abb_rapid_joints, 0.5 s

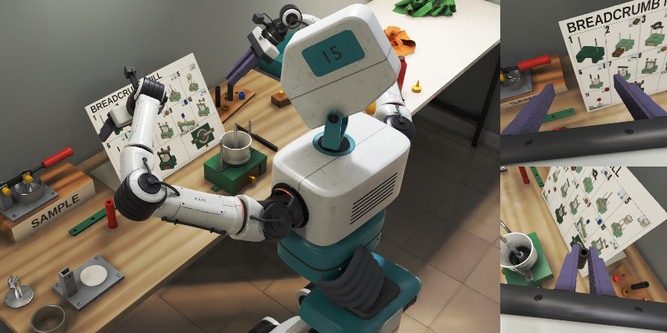R joints 102 46 -75 87 -68 72 -19, 568 -117 243, 32 62 -72, 89 -46 0, 16. L joints 144 55 -121 105 -86 68 45, 562 286 253, 64 -3 -76, -5 -100 0, 102. Torso joints 229. Base. Camera -630 963 1231, 55 -54 -64, -69 -73 2
T_ROB_R: MoveAbsJ [102.0,45.9,-75.3,86.6,-68.3,71.7,-18.9], vmax, fine, tool0;
T_ROB_R: g_MoveTo 16.0;
T_ROB_L: MoveAbsJ [143.7,55.5,-121.0,105.4,-86.3,67.7,44.8], vmax, fine, tool0;
T_ROB_L: g_MoveTo 102.2;
Set_torso [229.2];
Set_base [0.0,0.0,0.0];

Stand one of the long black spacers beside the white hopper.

T_ROB_R: MoveAbsJ [101.2,48.7,-68.3,98.0,-56.3,79.7,-26.4], vmax, fine, tool0;
T_ROB_R: g_MoveTo 6.6;
T_ROB_L: MoveAbsJ [143.7,55.4,-121.0,105.4,-86.3,67.7,44.9], vmax, fine, tool0;
